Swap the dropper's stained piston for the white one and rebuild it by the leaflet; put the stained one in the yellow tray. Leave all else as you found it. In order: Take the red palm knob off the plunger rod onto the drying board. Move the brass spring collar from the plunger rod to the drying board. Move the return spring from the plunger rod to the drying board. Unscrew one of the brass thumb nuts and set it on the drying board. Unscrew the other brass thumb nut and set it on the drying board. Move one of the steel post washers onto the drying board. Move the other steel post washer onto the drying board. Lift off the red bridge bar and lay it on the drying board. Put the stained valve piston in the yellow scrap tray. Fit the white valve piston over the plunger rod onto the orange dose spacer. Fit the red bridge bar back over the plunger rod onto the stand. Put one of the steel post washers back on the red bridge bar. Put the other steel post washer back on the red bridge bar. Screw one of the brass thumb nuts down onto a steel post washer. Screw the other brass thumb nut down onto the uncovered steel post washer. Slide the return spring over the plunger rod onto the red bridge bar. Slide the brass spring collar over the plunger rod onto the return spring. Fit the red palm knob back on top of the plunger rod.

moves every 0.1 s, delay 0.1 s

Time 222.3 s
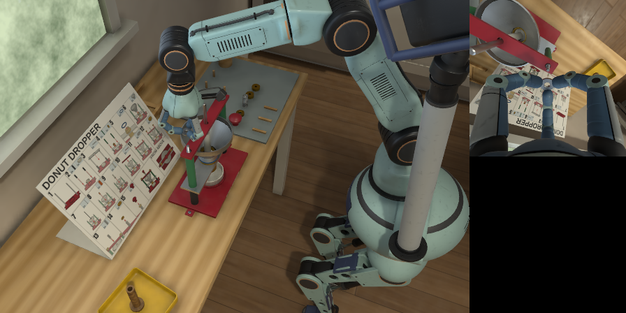C550 R470703440500600501461501408018t500482632i514508632m486508632e556625443

hold
R501501501
Rt500507496i494494496m507494495
hold
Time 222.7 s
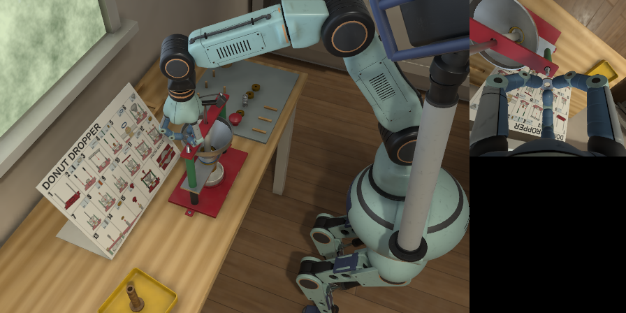C550 R470706440500600500461500408018t500482632i514508632m486508632e555626443

R500505500
R501513500
R501519500
R500520500
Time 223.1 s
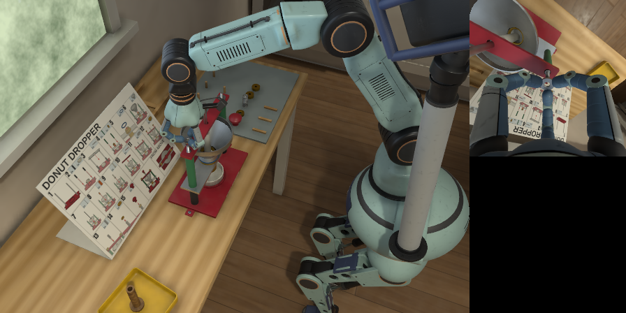C550 R471710440500600500461500408018t500482632i514508632m486508632e555626443

R500519500
R500517500
R501513500
R501506500
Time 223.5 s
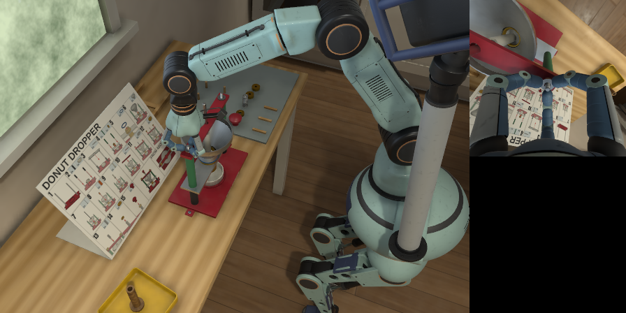C550 R471717440500600500461500408018t500483632i515507632m486508632e553628443

hold
hold
Rt500505497i494497497m506495497
R501499500t500502499i498499499m502498499
R501497500t500499500i501500500m499501500
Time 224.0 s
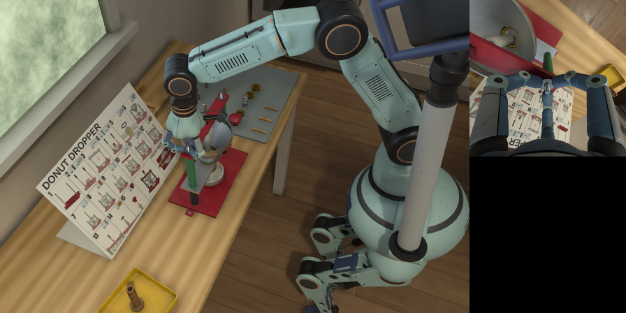C550 R471719440500600500461500408018t500483632i515507632m486508632e553628443

R501496500t500496500i503501500m497502499
Rt500494500i505503500m496503499
R500499500t500496500i505503500m496502500
Ri503503500m497502500
